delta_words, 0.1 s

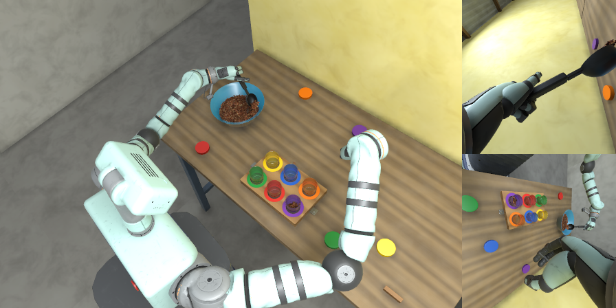R 246 963 578, 60 77 24, -74 42 52, 26, tips 13 20 104, 17 59 105, 4 59 105. L -96 1076 1084, 62 50 61, -76 57 31, 0, tips 55 -81 67, 19 -34 51, 4 -36 46. Base. Camera 1292, -11 83 54, 99 13 0

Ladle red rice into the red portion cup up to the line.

R right 1 close 1t500500500m500500500 L right 40 down 7 near 43 tipnear 4 cw 9 tipright 4t499500501i501498497m500496498 B500500500
